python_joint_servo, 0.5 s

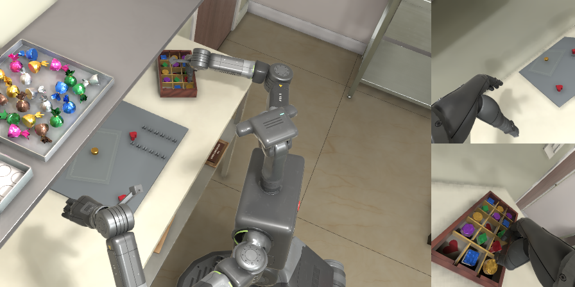R joints 82 87 -71 95 52 -84 77, 441 -622 52, 1 -2 -100, 38 -93 2, 19, tips 15 23 124, 15 69 125, 6 44 67, -10 41 60, -21 41 54. L joints 98 58 -49 105 87 -88 30, 495 238 267, 6 -17 -98, -94 33 -11, 96, tips 15 12 123, 21 -106 124, 4 -106 125, -13 -107 122, -28 -104 102. Torso joints 208. Base. Camera 157 868 1495, 5 -63 -77, -96 -24 13
right.servo_j([1.423, 1.521, -1.242, 1.666, 0.912, -1.459, 1.350])
right.gripper.move(0.019)
right.move_thumb(0.015, 0.023, 0.124)
right.move_index(0.015, 0.069, 0.125)
right.move_middle(0.006, 0.044, 0.067)
right.move_ring(-0.010, 0.041, 0.060)
right.move_little(-0.021, 0.041, 0.054)
left.servo_j([1.717, 1.007, -0.862, 1.833, 1.526, -1.534, 0.520])
left.gripper.move(0.096)
left.move_thumb(0.015, 0.012, 0.123)
left.move_index(0.021, -0.106, 0.124)
left.move_middle(0.004, -0.106, 0.125)
left.move_ring(-0.013, -0.107, 0.122)
left.move_little(-0.028, -0.104, 0.102)
torso.move(0.208)
base.move(0.000, 0.000, 0.000)

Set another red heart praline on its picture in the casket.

right.servo_j([1.465, 1.539, -1.175, 1.814, 0.969, -1.493, 1.217])
right.move_index(0.015, 0.070, 0.125)
right.move_middle(0.006, 0.044, 0.070)
right.move_ring(-0.010, 0.040, 0.064)
right.move_little(-0.022, 0.041, 0.057)
